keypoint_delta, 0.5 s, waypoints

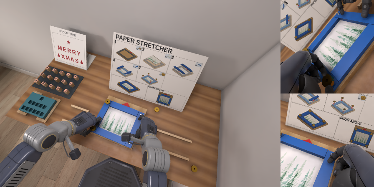R 6 623 153, -40 90 15, 35 1 94, 45, tips 16 6 124, 15 90 124, 6 43 74, -10 40 66, -22 39 59. L -195 635 150, 0 100 0, -65 0 -76, 11, tips 17 -28 107, 18 -64 108, 7 -43 74, -10 -40 66, -21 -39 60. Base. Camera 1470, 3 88 47, 100 -4 0

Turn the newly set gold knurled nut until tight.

R498508498499500492501502501t497497500i499498500m500500500r500500500l500500500 L500500500506501509493501492t502479490i503518490m500500494r500500496l501499496 B500500500
